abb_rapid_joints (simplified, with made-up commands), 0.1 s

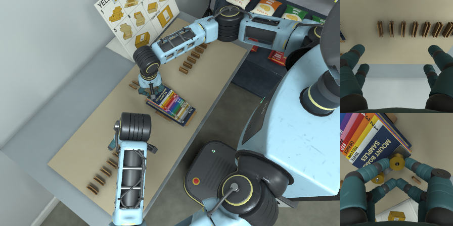R joints 77 8 -85 75 70 -92 22, 505 10 939, 9 -8 -99, 70 71 0, 18, tips 18 -16 130, 19 18 131, -19 6 126, -19 -6 127. L joints 46 65 -43 133 63 -96 -33, 432 240 1019, 34 1 -94, -1 100 1, 98, tips 19 57 131, 19 -57 131, -19 -57 132, -19 57 131. Torso joints 738. Base. Camera 195 328 1674, 23 -34 -91, -83 -55 -1
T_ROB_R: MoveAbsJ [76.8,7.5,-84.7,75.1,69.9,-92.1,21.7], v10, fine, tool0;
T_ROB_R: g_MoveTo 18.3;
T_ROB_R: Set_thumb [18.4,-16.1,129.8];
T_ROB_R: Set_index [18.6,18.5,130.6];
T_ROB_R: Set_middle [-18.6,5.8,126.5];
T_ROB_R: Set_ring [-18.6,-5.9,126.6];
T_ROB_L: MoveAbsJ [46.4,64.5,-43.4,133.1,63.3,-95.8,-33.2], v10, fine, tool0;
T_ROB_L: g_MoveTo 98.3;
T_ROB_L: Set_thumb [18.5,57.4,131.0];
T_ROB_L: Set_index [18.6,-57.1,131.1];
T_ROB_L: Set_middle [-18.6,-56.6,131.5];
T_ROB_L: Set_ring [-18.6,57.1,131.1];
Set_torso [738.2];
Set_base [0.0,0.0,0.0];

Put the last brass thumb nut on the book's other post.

T_ROB_R: MoveAbsJ [76.8,8.0,-85.0,75.5,69.9,-92.3,22.8], v20, fine, tool0;
T_ROB_R: g_MoveTo 3.5;
T_ROB_R: Set_thumb [18.3,-4.6,125.6];
T_ROB_R: Set_index [18.6,-4.3,121.3];
T_ROB_R: Set_middle [-18.6,-2.1,122.7];
T_ROB_R: Set_ring [-18.6,2.1,122.8];
T_ROB_L: MoveAbsJ [46.6,64.3,-43.4,133.1,63.3,-96.1,-33.1], v10, fine, tool0;
T_ROB_L: g_MoveTo 98.5;
T_ROB_L: Set_thumb [18.5,58.1,130.7];
T_ROB_L: Set_index [18.6,-57.1,131.0];
T_ROB_L: Set_middle [-18.6,-56.9,131.5];
T_ROB_L: Set_ring [-18.6,57.5,131.0];
Set_base [-0.2,0.0,0.0];
